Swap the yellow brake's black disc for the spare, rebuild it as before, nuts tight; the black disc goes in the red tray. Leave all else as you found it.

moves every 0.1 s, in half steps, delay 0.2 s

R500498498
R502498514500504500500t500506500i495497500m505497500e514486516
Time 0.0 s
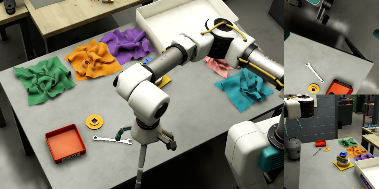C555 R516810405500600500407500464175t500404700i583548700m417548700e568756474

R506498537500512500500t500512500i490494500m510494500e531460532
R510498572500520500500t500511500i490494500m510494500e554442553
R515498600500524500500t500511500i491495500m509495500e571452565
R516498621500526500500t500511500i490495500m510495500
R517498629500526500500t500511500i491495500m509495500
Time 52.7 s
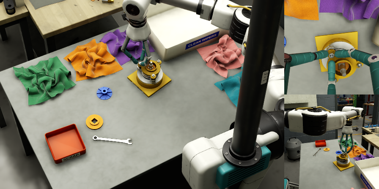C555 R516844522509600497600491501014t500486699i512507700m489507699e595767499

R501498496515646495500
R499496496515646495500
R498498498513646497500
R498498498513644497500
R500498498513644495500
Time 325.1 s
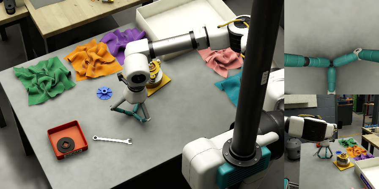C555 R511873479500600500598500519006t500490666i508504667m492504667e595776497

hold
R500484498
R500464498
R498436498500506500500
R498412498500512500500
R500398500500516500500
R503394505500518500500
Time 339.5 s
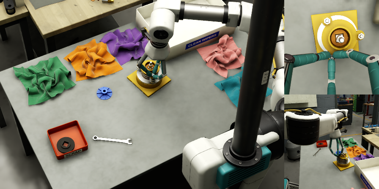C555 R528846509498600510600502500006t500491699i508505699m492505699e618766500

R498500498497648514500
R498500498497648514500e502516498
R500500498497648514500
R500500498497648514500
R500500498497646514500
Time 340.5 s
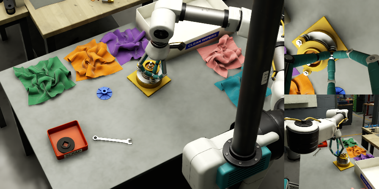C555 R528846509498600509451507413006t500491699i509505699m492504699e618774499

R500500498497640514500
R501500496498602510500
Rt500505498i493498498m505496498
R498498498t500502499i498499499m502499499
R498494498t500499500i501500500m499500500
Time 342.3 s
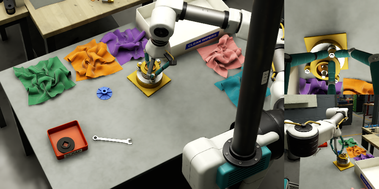C555 R528844509498600509401499486014t500486699i512507699m488507699e618777498

R500498498503358486500
R498496498503356486500e501476504
R498496498503356486500
R500498498503356486500
R500498498503356486500
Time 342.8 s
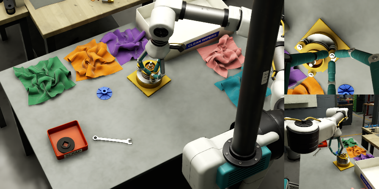C555 R528844509498600509454507411014t500486699i512507699m488507699e618773499

R500498498503356486500
R498496498503356486500
R498498498503356486500
R498498498503356486500
R498498498503356486500
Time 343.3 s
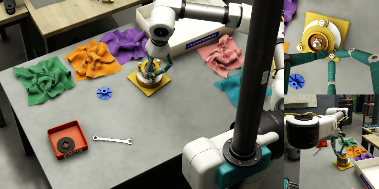C555 R528844509498600509553509416014t500486699i512507699m488507699e618769499

R500498498503356486500e502482502
R501498496503356486500
R500498498503356486500
R498496498503356486500
R498496498503356486500
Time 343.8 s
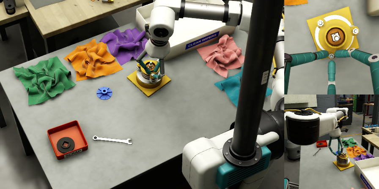C555 R528844509498600510600502502014t500486699i512507699m488507699e618766500

R498498498503356486500
R498498498503356486500
R500498498503356486500
R500498498503356486500
R500498498503356486500e500486500
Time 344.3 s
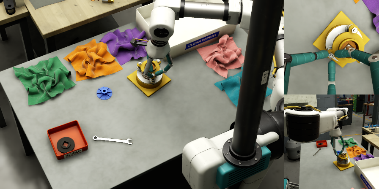C555 R528844509498599510550493586014t500486699i512507699m488507699e618764500

R498496498503356486500
R498496498503356486500
R498498498503356486500
R500498498503364486500
R500498498502402490500
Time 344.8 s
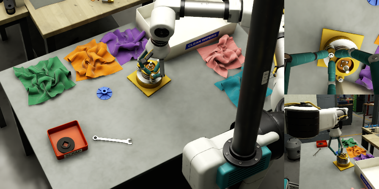C555 R528844509497599510451490587014t500486699i512507699m488507699e618761500

R500498498501446494500
hold
R498498498
hold
hold
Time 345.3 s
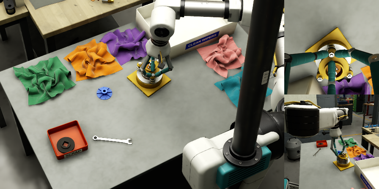C555 R528844509497600509409494540014t500486699i512507699m488507699e618760500

R498506498500494498500
R499512496500490498500t500502500i498499500m501499500
R499514496t500504500i496498500m503498500
R500508498t500504500
Rt500501500i496498500m503498501
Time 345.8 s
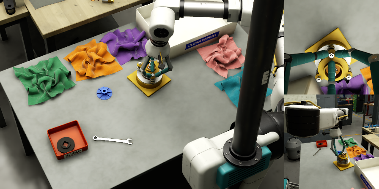C555 R528845509498600509407495538014t500487699i512506699m489507699e617760500

R500502498500506500500t500502499i497498499m502499500
R498502498499546504500t500506497i492495496m506496497
R500502498498590508500t500507497i491495496m507496496
R500500498497624512500t500506498i492496497m507495497
R500500498497640514500i493498498e502510500
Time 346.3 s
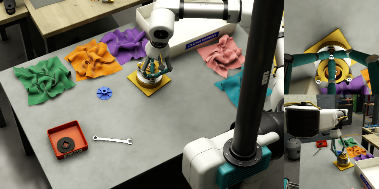C555 R528846509498600509409494542007t500490699i509504699m491505699e617761500

R500502498497644514500m502496499
R500502498497646514500i493498497m501495499
R500504498497646514500
R500504498497648514500i496497499m504496499
R500504498497648514500
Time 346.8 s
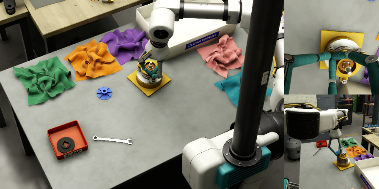C555 R528845509498600509480490598001t500493698i505503697m494505697e618763500

R500504498497646514500
R500504498497646514500e500514498
R499504496497646514500
R498504498497648514500
R498504498497648514500
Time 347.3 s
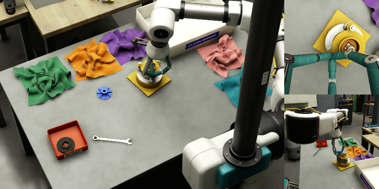C555 R528845509498600509575495566000t500493698i505503698m495504697e618766500

R498504498497648514500
R498504498497646514500
R498504498497646514500
R498504498497646514500e500516498
R498506498497648514500
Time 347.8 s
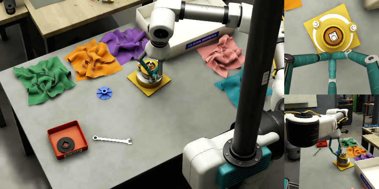C555 R528845509498600509595505469000t500493698i506503698m496504697e618769499

R498504498497648514500
R500504498497648514500
R500506498497646512500
R500506498497646512500
R500506498497646512500
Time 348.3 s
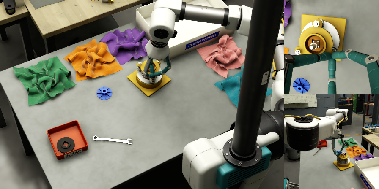C555 R528845509498600509521510403000t500493698i506503698m496504698e618772499

R500506498497648514500
R500506498497648514500e503522495
R500504498499648514500
R500504498497640512500
R500506498498600508500
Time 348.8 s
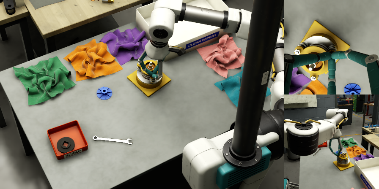C555 R528845509498600509426505432000t500493698i506502698m495503698e618776498

R500504498499556504500t500502500i496499499m501498499
R501502496t500501500i499500500m500499500
R500498498t500499500i501500500m499500500
R500492498i502501500
R500486498t500498500i503501500m498500500
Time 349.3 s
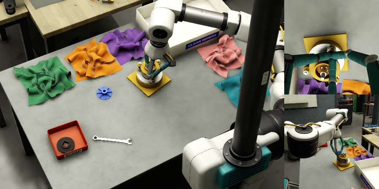C555 R528845509498600510401499490001t500492698i506502698m496505697e618779498

Ri502501500m498500500
Ri502502500m497501500
Rt500498501i503503501m496502501
Rt500497501m496501501
Rm497501501
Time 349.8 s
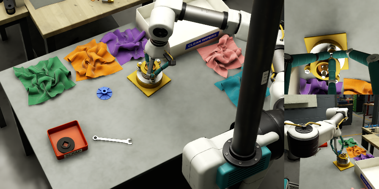C555 R528844509498600510400499491006t500490698i509504698m493505698e618778498

Ri501501501
R498498498500476498500m499501501
R498498498501432494500t500499501
R500498498502392490500
R500496498503368488500
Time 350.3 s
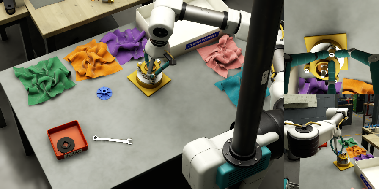C555 R528844509498600509401500484014t500487699i512507700m488507699e618778498

R498496498503360486500
R499498496503358486500
R498498498503356486500e501476504
R500498498503356486500
R498496498503356486500
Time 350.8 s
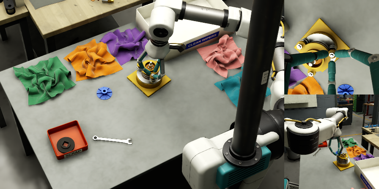C555 R528844509498600510454508411015t500486700i512507700m488507699e618775498

R500498498503356486500
R498498498503356486500
R498498498503356486500
R498496498503356486500
R500498498503356486500
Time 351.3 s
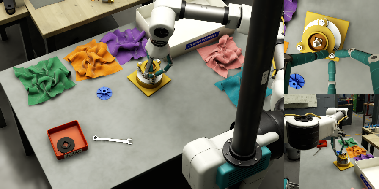C555 R528844509498600510553509416015t500486700i512507700m488507699e618770499

R500498498503356486500
R500498498503358486500
R498498498503356486500e500482502
R498498498503356486500
R498498498503356486500
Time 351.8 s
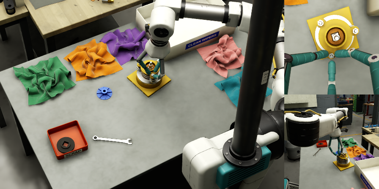C555 R528844509498600510600502502015t500486700i512507700m488507699e618768500

R498496498503356486500
R500496498503356486500
R501498496503356486500
R500498498503356486500
R498498498503356486500
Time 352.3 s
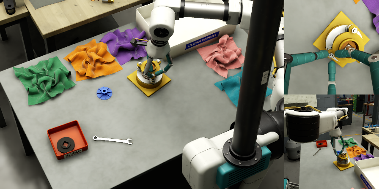C555 R528843509498600510550493586015t500486700i512507700m488507699e618764500

R498498498503356484500
R498498498503356484500
R500498498503358486500e498486502
R500498498501358486500
R500496498503382488500
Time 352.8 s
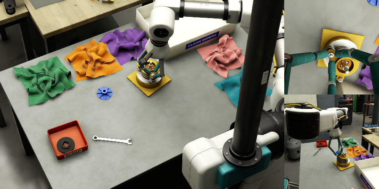C555 R528844509498599510451490587015t500486700i512507700m488507699e618762500

R498496498502424492500
hold
hold
hold
hold
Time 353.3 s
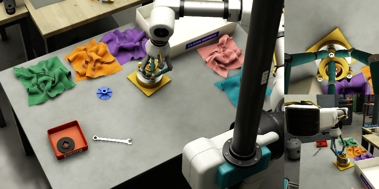C555 R528844509498600510409494541015t500486700i512507700m488507699e617760500

R498508498500494500500
R498516498500488500500t500504500i497499500m502498500
R500516498500488500500t500506500i495497500m504497500
R500510498t500506500m504497500
Rt500501499i499499500m499500500
R498504500500508500500t500506497i494497497m504497498
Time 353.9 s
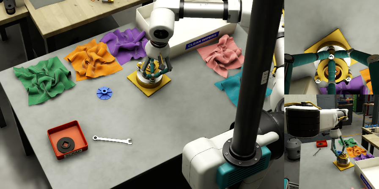C555 R528846509498600509407495536009t500489700i509506700m491505699e617761500

R498504500499546504500t500509497i491494496m509495497
R498502500498590508500
R500502500497624512500i492496497m507495497
R500504498497640514500t500508497
R500506498497646514500i496499499m503494498
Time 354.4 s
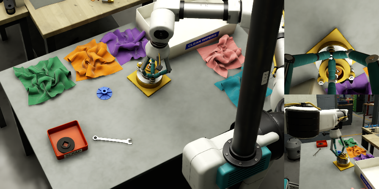C555 R528846509498600510416493553005t500490700i508503699m493505698e617762500

R500506498497646514500e502514498
R500506498497646514500t500506498i493497498m505494498
R500506498497646514500
R500506498497648514500
R500506498497648514500
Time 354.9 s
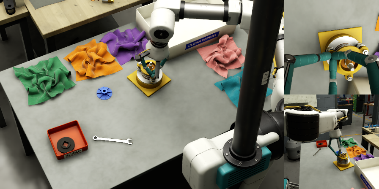C555 R528845509498599510500490600000t500493698i505503698m496506697e618764500

R500506498497648514500
R498506498497646514500e502516498
R498506498497646514500
R498506498497646514500
R500506498497648514500
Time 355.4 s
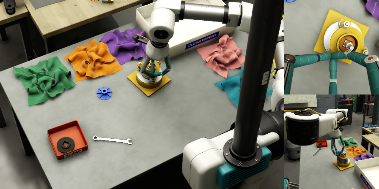C555 R528845509498599510587497550001t500493698i506503698m496506697e618767500

R500506498497648514500
R500506498497648514500
R500506500497646514500
R500506500497646514500e503518497
R500506498497646514500
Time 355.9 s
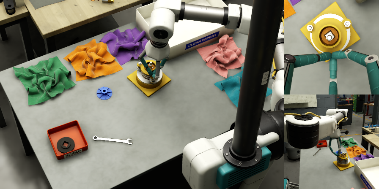C555 R528845509498600510587506451001t500493698i506503699m497506697e618770499

R500506498497648514500
R500506498497648514500
R500506498497648514500
R500506498497648514500
R500508498497646514500
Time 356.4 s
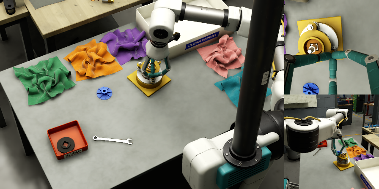C555 R528845509498600509501509400001t500493698i507502699m497505697e618774499

R500508498497646514500
R500508498497646514500e501522494
R501508496497640512500i493498497m502496499
R501508496498602508500
R499506496499558506500t500504499i495499498m500497500
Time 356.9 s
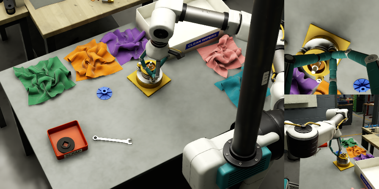C555 R528845509497600510415503448000t500493698i507502698m497505697e618778498

R499504496t500501500i498500500m500499500
R500500498t500500499i501500501m499500501
R500494498t500499500i502501501m498500501
R500488498t500499500i503502501m497501501
R500488498t500498500i503502500m496501500
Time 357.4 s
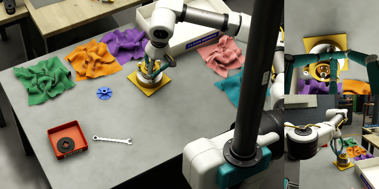C555 R528845509497599510401498490001t500492699i506502698m498506697e618780497

Ri502501500
Rt500498500i502502500m496500501
R498496498t500498501i502502501m495500502
Rt500498501i502502501
Rt500498501m497500501
